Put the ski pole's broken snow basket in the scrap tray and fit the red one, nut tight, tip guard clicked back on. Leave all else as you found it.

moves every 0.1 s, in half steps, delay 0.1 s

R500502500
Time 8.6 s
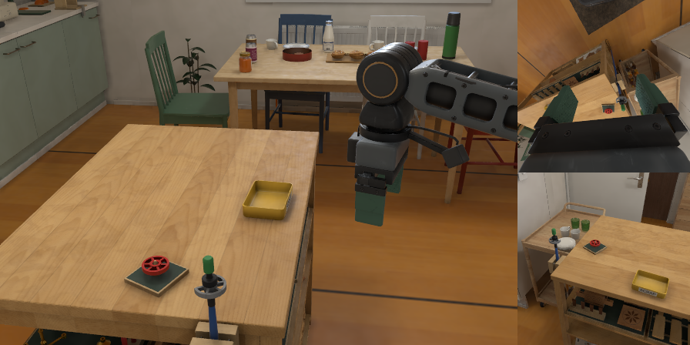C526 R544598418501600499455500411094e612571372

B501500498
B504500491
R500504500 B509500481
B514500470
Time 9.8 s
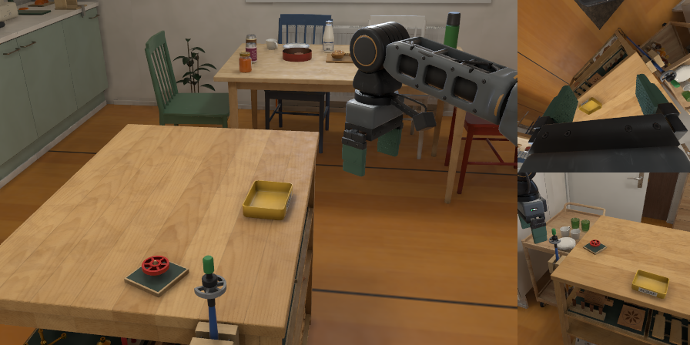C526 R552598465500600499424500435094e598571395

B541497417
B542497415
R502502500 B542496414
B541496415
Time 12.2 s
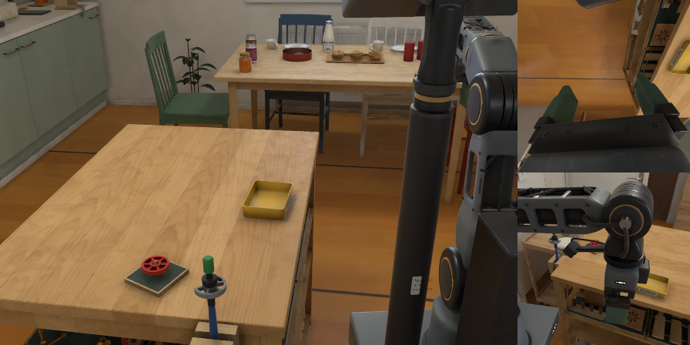C526 R595601521500600499400500498094e595570440

R411522436
R407524436
R407524436
R409522436500500502500
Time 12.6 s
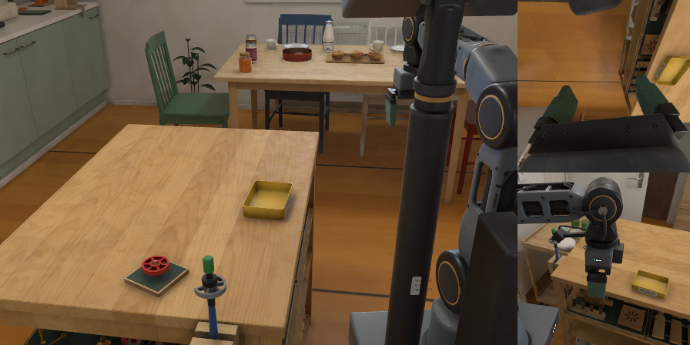C526 R579604510501600499400501498094e597571428

R409522436
R409524434
R407524436
R407524436
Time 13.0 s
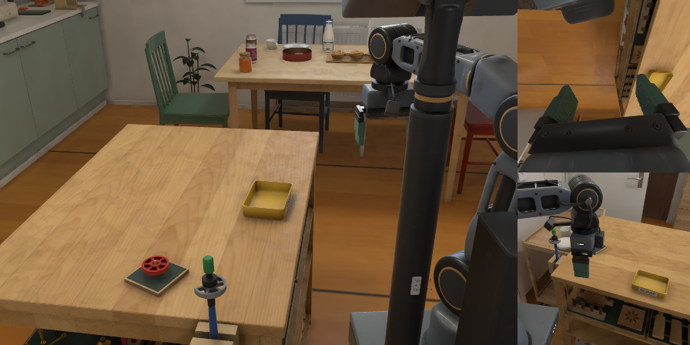C526 R560609496501600500400501498094e602572424

R407524436
R407524434
R407522434
R407522436
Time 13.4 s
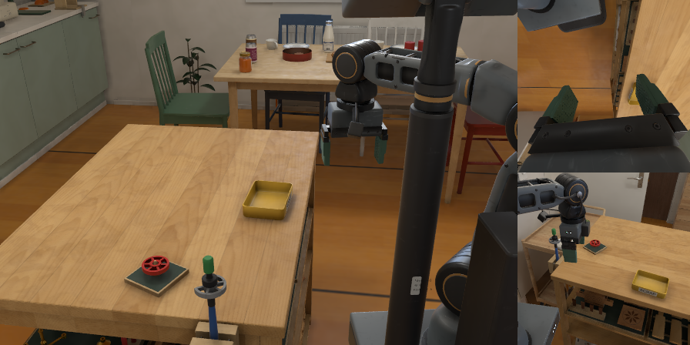C526 R541613483501600500400501498094e605571427

R405524435
R407524436
R407524436
R407524436
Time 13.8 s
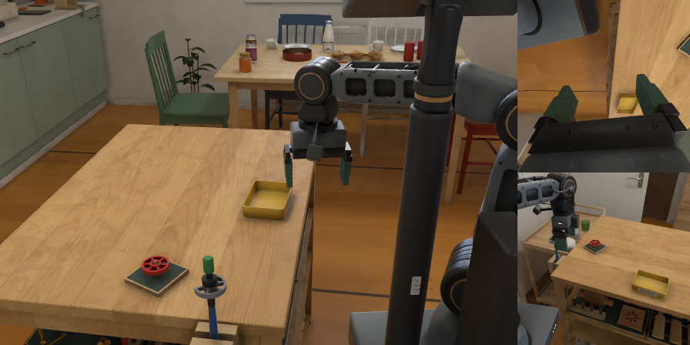C526 R520618468501600500400501498094e599570434

R405524435
R405524435
R405524435
R405524433
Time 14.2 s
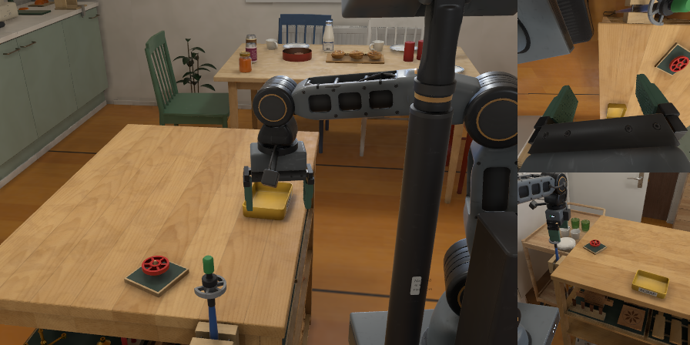C526 R501622454501600500400501498094e586571438

R407524434
R409524436
R413524440
R422522448
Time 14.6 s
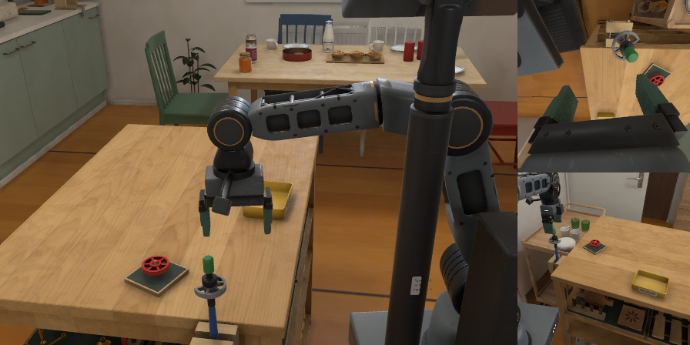C526 R485626443501600500400501498094e569575437

R444516463
R465510476
R482506489500500502500
R490504494
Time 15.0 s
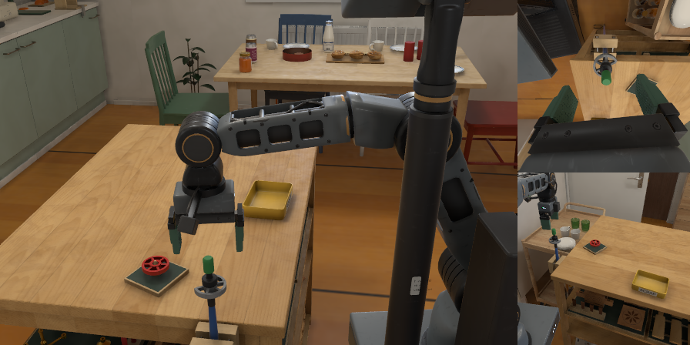C526 R477628437501600500400501498094e562578436

R496504498
hold
hold
hold
hold
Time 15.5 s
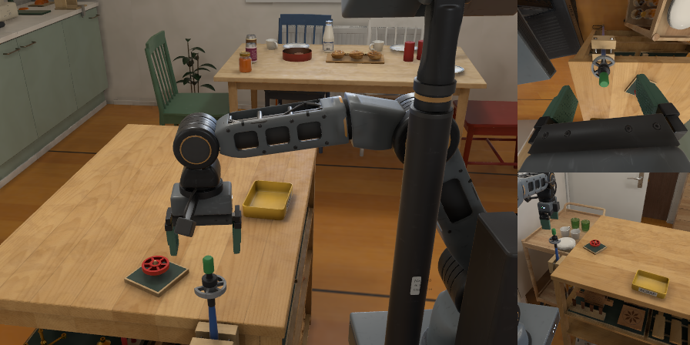C526 R477629437500600500400500498094e561578436

hold
R500504500
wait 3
R500514502500500500460
R500526504500500500460
R502536506500500500460
R502538508
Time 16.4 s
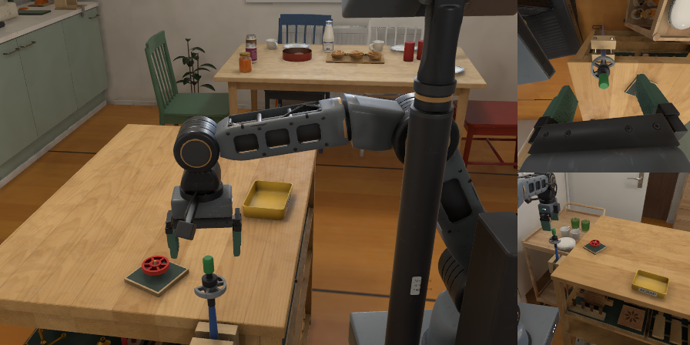C526 R477632437500600500400500497094e561578436

R502538508500500500460
R500536508500500500460
R502532506500500500466
R502526506
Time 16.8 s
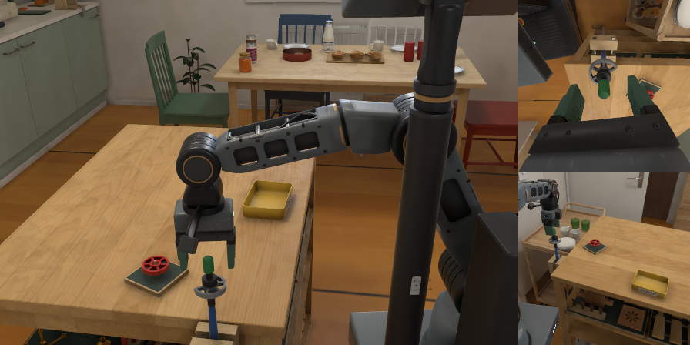C526 R477640439500600500400500497056e560578437

R502516502
hold
hold
R500502500500500500460
